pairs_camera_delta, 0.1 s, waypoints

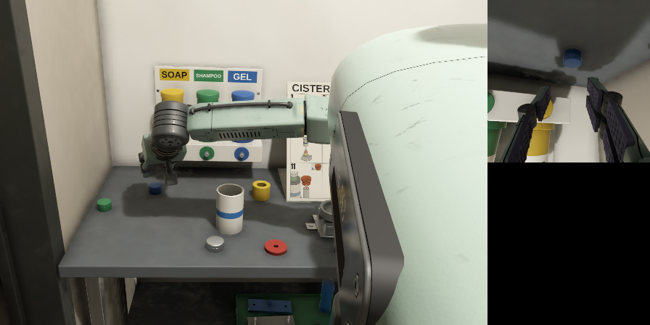R -203 6 1014, -28 31 91, -93 14 -34, 48. Camera 518, 4 -91 -41

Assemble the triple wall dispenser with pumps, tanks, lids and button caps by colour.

position x=-5 y=+14 z=+11 rotation rx=+0.0 ry=-2.1 rz=+0.4
